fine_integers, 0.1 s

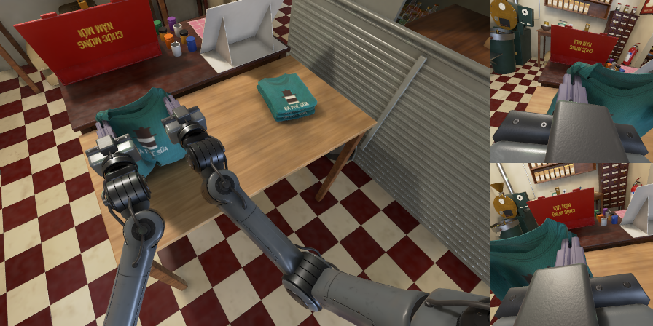R 736 -125 1080, 100 1 0, 1 -100 -1, 4. L 736 47 1079, 100 0 0, 0 -100 0, 4. Base. Head -32 56. Camera 220 -38 1506, 47 -30 -83, -53 -85 0
73602,-12462,108043,-22133,-4,-22189,381,73587,4665,107939,22247,-54,22163,398,0,0,0,-5597,9763

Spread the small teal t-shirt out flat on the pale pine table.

73103,-12504,107442,-22134,-17,-22202,111,73142,4703,107438,22252,-3,22185,87,9,-9,-4,-5589,9766
